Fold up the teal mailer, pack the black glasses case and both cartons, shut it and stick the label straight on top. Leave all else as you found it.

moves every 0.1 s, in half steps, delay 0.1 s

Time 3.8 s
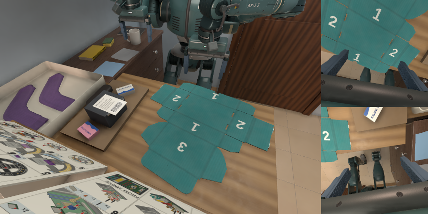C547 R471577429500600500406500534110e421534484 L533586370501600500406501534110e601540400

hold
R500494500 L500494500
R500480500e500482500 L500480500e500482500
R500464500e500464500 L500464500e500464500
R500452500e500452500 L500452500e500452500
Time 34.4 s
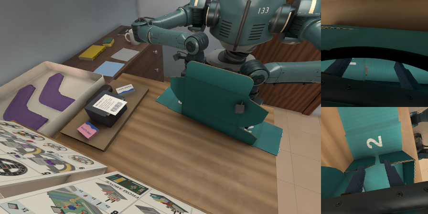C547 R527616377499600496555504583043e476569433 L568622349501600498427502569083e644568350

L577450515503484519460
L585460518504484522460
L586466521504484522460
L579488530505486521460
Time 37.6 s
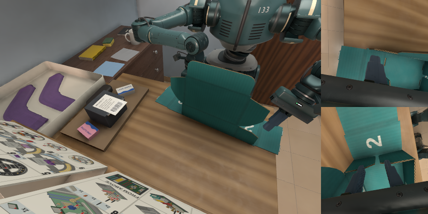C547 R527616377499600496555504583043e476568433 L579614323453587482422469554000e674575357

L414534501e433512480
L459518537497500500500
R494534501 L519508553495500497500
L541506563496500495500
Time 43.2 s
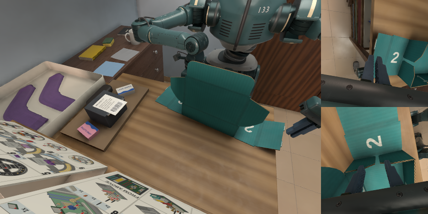C547 R527616377499600496555504583043e476568433 L602621324458591507424461552000e687576363

L470560508505500506500
L450522516
L449488518
L459470517500500497500
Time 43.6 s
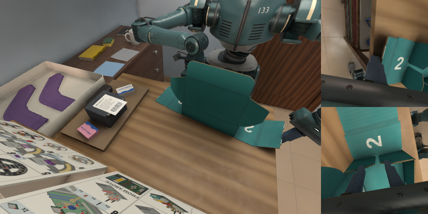C547 R527616377499600496555504583043e476568433 L596627327455589509425457551000e684578362

L460460519496500492500
L461452517492500487513
L463444518487500481500
L462442520483500479524
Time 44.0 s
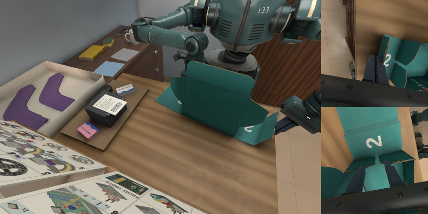C547 R527616377499600496555504583043e476569433 L589617331463593504422467553012e678573358

L454446524480498476500
L446452528474498477518
L436464533472498481500
L433478534473498483517
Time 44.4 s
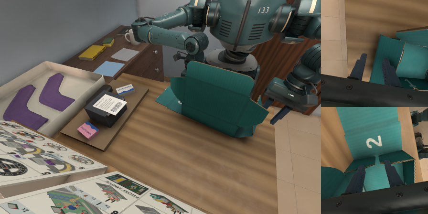C547 R527616377499600496555504583043e476569433 L579607337478597488418488556038e664566353

L438500530476498488500
L446518526481498496518
L460532516482498505500
L472540505483500510504
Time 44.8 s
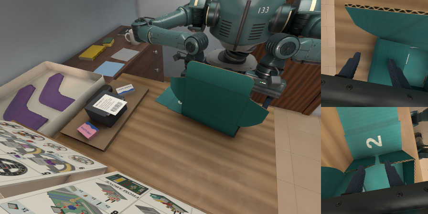C547 R527616377499600496555504583043e476569433 L568609343482594473417500556065e652565351

L481544496484500513500
L486546492482500512487
L491544489481500513500
L495540487481500513467
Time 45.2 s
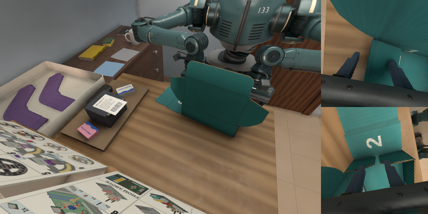C547 R527616377499600496555504583043e476569433 L565617343473588461417500556065e654570351

L499532484481500513500
L501526484482500512460
L504518483483498510460
L504514483487498508500
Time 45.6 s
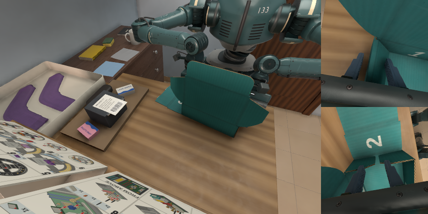C547 R527616377499600496555504583043e476569433 L565622341465579450417499556038e658575352

L501518488492500504500
L499528492
L502536490
L502544490
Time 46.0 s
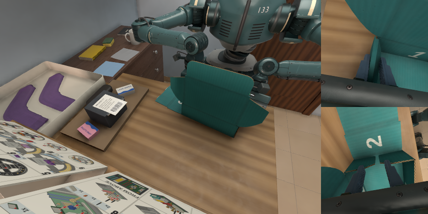C547 R527616377499600496555504583043e476569433 L565623341461575447418498557021e659576353

L502546490502496494494
L502546490503496492490
L505542489
L506540487
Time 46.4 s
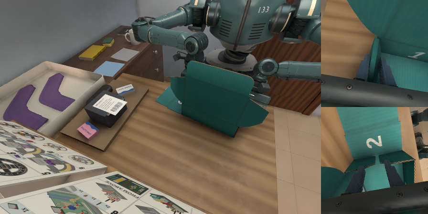C547 R527616377499600496555504583043e476569433 L565623341460574446418497557020e659577353

L508536486
L508534486
L508532486
hold
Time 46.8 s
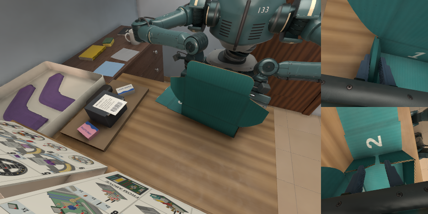C547 R527616377499600496555504583043e476569433 L565623341460574446418497557020e660577353

hold
L505532489
L502532490
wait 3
L502530490
hold
hold
L502528490
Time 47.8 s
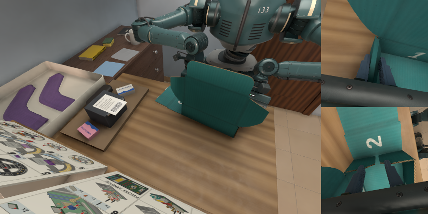C547 R526616377499600496555504583043e476569433 L565623341460574446418497557020e660577353

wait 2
L505540489
L508552486
L511562484
R496532499 L513570482
L514572483
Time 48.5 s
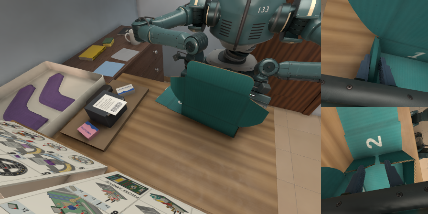C547 R526616377499600496555504583043e476569433 L565623341458573445418496558020e661578353

hold
L514572483
hold
hold
L505552486
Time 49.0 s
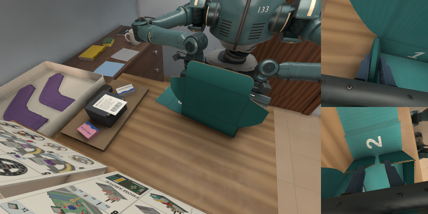C547 R526616377499600496556504583043e476569433 L565623341457571445418496558020e661578353

L497536491510498482500
L496532492
L496530492
hold
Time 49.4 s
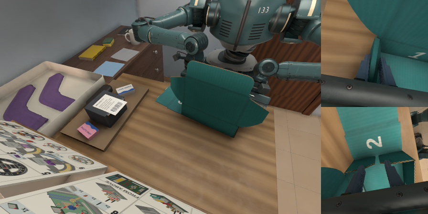C547 R526616377499600497555504583043e476569433 L565623341460574446418497557020e659577353

hold
L498530489
L501530488
hold
hold
L500528490
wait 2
L500526490
L500524490
hold
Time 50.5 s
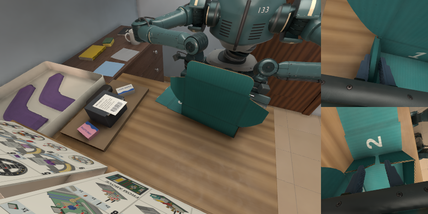C547 R526616377499600497555504583043e476569433 L565623340461575447418497557020e659577353

hold
L503536485
L507548483
L510558482
L511566481
L514570480
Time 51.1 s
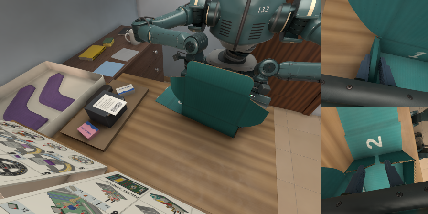C547 R526616377499600496556504583043e476569433 L565623340458573446419496558020e661578353

hold
hold
hold
L504550483506496485504
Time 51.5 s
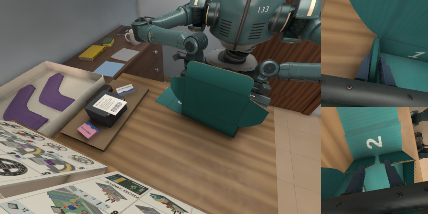C547 R526616377499600496556504583043e476569433 L565623340457572446419496558020e661578353

L496536488
R497532498502498501500 L496530488508498486500e479492495
R497532498498498503500 L498530489505500489490
R497532498 L498528489503500492500
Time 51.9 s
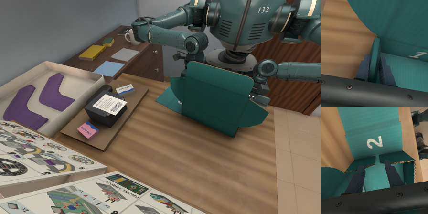C547 R526616377497600494555507583043e475568434 L564624340460575447418498558020e659576352

R496532499502500501500 L498526489
hold
R497532500
R497532500506500499500
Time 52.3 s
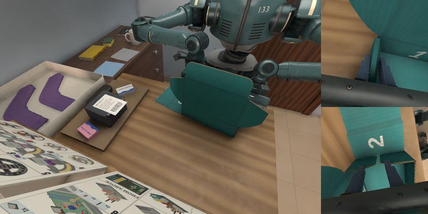C547 R526616377496600493555508583043e475568434 L564624340460575447418498558019e659576352

hold
hold
L498526489
L499526487
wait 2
L500524490
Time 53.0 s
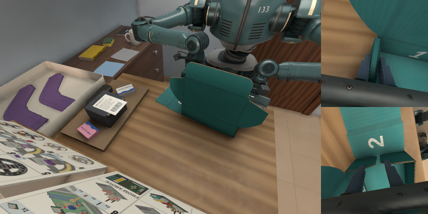C547 R526616377496600493555508583043e475568434 L564624340460575447418497558019e659576353

hold
hold
L500522490
L500520490
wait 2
L505532486
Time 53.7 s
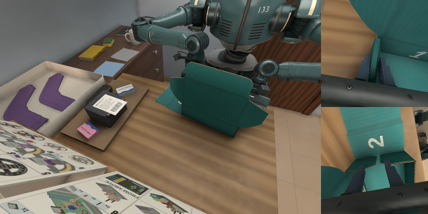C547 R526616377496600493555508583043e475568434 L564624340460575447418497558019e659576353

L510544482
L512554479
L515562479
L515566479
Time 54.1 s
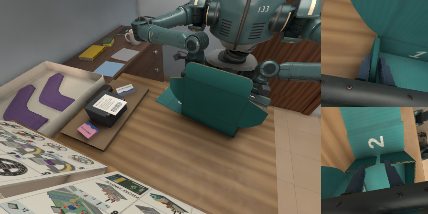C547 R526616377496600492555508583043e475568434 L564624340458573447419496559018e661577353

hold
hold
hold
L513546482
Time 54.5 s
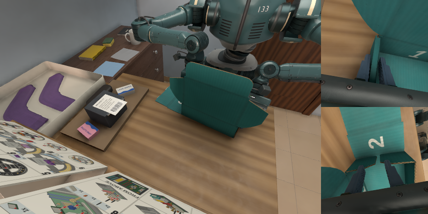C547 R526616377496600492555509583043e475568434 L564624340457572446420496559019e661577353

L509528487
L506508492
L503494495
L502490497501498491491
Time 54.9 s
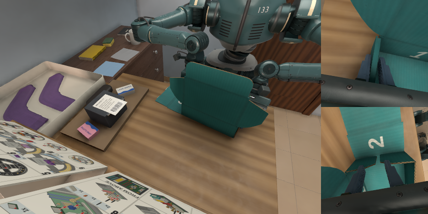C547 R526616377496600493555508583043e475568434 L565624340461576448418497558015e660576353

hold
L501498498
hold
hold
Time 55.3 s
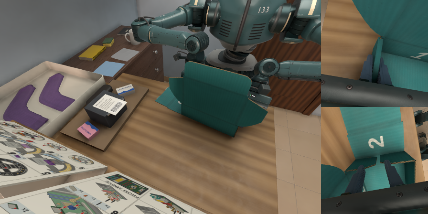C547 R526616377496600493555508583043e475568434 L565623339463576447418500557010e659575352

L497502500500500500497
hold
L497500500
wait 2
L498508499
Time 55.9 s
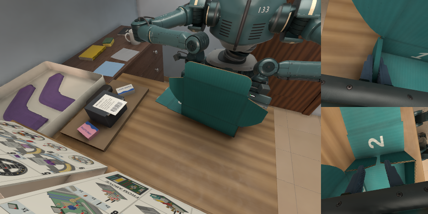C547 R526616377496600493555508583043e475568434 L565623339463576447418500557009e659575352

L498516496500502500495
L500522493
L499524492501500498509
L500534490
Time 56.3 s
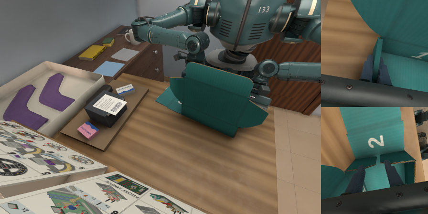C547 R526616377496600493555508583043e475568434 L565624339463576447418500557009e659576352

L500540490
L502536490
L505540489
L505540489
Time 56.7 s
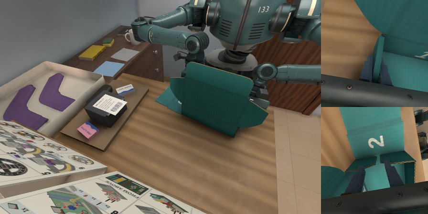C547 R526616377496600492555508583043e475568434 L565627339463577448418499557010e659577353

hold
L505538486
hold
hold
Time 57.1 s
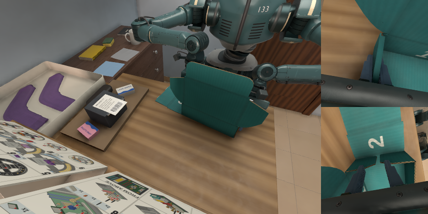C547 R526616377496600492555508583043e475568434 L565627339464578449418500557010e659577353

R489488512507484497522 L499512492496502502505
R477448526509466494500 L495494494
R468434536507448493500 L493500495495500504500
R463452543505436493500 L496512499
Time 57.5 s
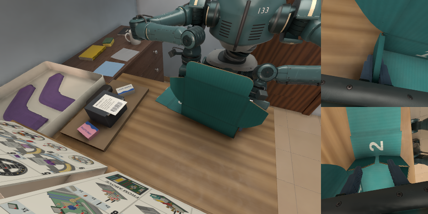C547 R522608381500600496536503593065e472565439 L565627338463577448418500558009e659577352

R460484540501428496500 L499520502
R460506533500428497500
R464520531498428499500
R465526529497428500500
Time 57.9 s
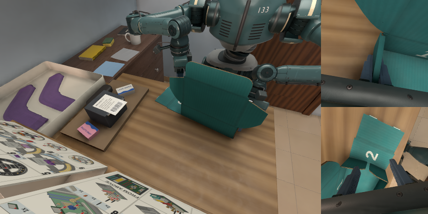C547 R514607389504600497486504599065e468566450 L565627338464578449418500558009e658577352

R465532526497428500500
R464538524497428500500
R462556520497428500500e490514546
R460570516496430502500
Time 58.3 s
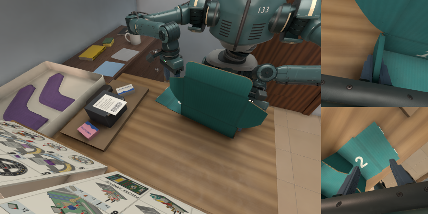C547 R507615394506600497439506579065e465569460 L565627338464578449419500558009e658577352

R464568509496442502500
R474556506497458500500
R486532502498478499500
R494514501500492500500
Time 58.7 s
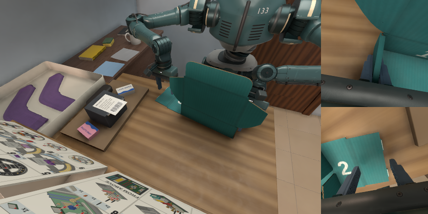C547 R501626396507600496418508556065e464573465 L565627338464578449419500558009e658577352

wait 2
R501500498
hold
R503498500
R503498502
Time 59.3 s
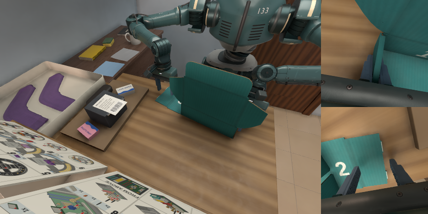C547 R501627395506600496417507556065e464573465 L565627338464578449419500558009e658577352

hold
hold
hold
R501516498500502500500
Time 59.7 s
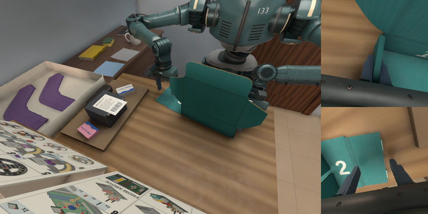C547 R501626396506600496417507556065e464573465 L565627338464578449418500558009e658577352

R504532498
R507532497500502500500
R506520495
R511510491
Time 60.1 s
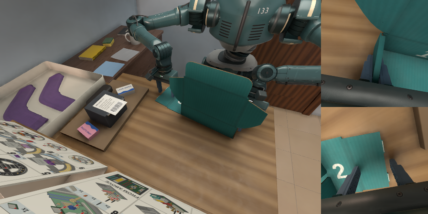C547 R502631395506600496418508557065e464575464 L565627338464578449418500558009e658577352

R515504489
R515502489
R510498492
R509484494497500498500
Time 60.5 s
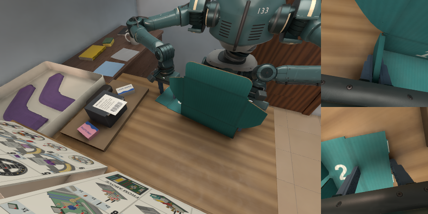C547 R504631394505600497418506557066e465575462 L564627338464578449419500558009e658577352

R510470492494500498500
R515458489492500497500
R523452484491500496500
R531452480489500495500
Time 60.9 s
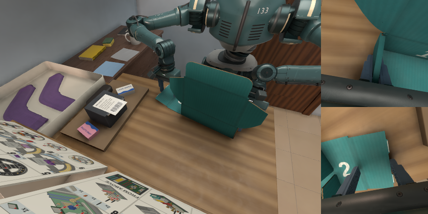C547 R505625393505600494418508557066e465573462 L565627338464578449418500558009e658577352

R536456476487500494500
R541466473486500492500
R541476470487500494500
R539486469489500495500
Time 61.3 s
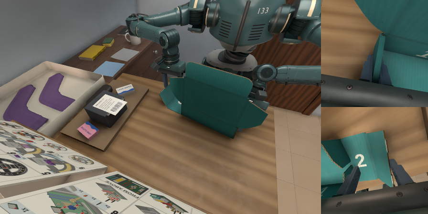C547 R511617389508599486419514556065e465571458 L565627338464578449418500558009e658577352

R530492475491502496460
R489492502488502496460e492496536
R443490529485502494460e483492595
R416490544481502492460e484486628
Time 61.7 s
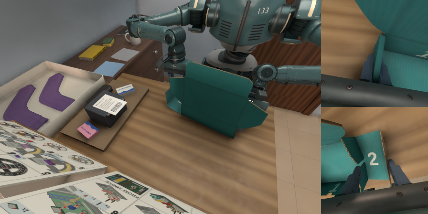C547 R513614387510597478420521556049e464570464 L565627338464578449418500558009e658576352

R416500547482502490460
R426518543485500487464
R440542541487500484500
R464572524490500486500
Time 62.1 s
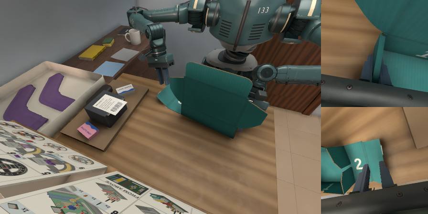C547 R497616396518593467423534553013e464569489 L565627339464578449419500558009e658577352

R491584506492500490500
R502560497
R502524497
R500502497500500500500
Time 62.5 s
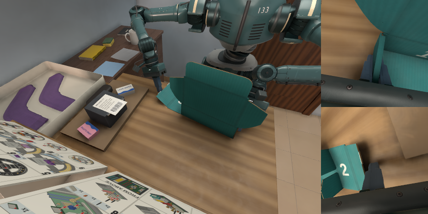C547 R494629398524589462425542552000e465571492 L565627339464578449419500558009e658577352

R500500500
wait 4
R498502499
hold
hold
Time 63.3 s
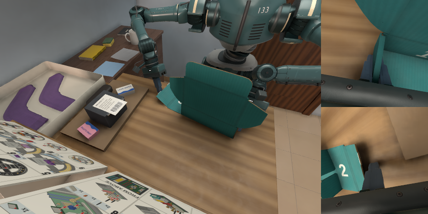C547 R494629398524589462425542552000e465571492 L565627339464578449419500558009e658577352

hold
R516500480
R533498460
R535484456
R529466469
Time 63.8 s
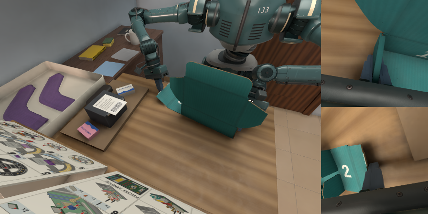C547 R498628393524590463425541552000e464572485 L565627338464578449418500558009e658577352

R531458473504500505500
R531450473509500511513
R531442473513500519500
R531440473516502523522e500478412
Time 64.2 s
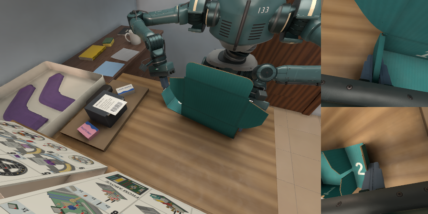C547 R504619388519592466423535553008e464572473 L565627338465578449418500557009e658577352

R540442467513502526500
R547448460513502531518
R554464454509502533500
R554478450505502531518
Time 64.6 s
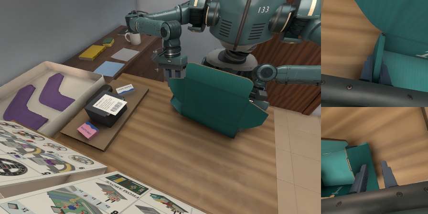C547 R513608382499597476418514556038e468566450 L565627338465578449418500557009e658577352

R552500453502502526500
R544516458496502519517
R529530469490500515500
R515538479485500514500
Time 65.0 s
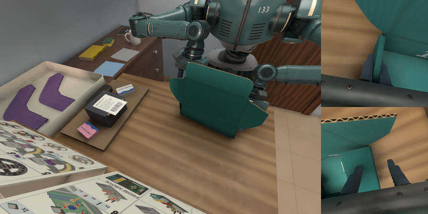C547 R523608373482595475418500557064e475565434 L565627338465578449418500557009e658577352

R505544482482500512500
R500544486481500513488
R494542491481500513500
R490538493480500515473
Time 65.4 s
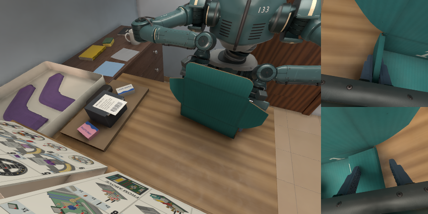C547 R524616370474589463418499557054e476569433 L565627338465578449418500557009e658577352

R486532495481500513500
R484526499483500515471
R481518499484502513500
R484510499488502511500
